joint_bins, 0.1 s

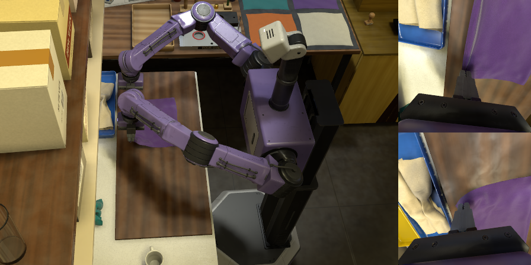R joints 115 50 62 93 -49 -93 -22, 554 -270 58, 6 0 -100, -100 4 -6, 2. L joints 114 -9 57 59 102 87 -61, 557 -76 59, 6 0 -100, -100 2 -6, 2. Torso joints 742. Base. Camera 494 979 1540, -11 -58 -81, -99 10 6

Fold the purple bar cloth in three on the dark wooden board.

135 131 128 132 129 125 131 9 135 130 130 133 127 128 131 7 128 128 128 128
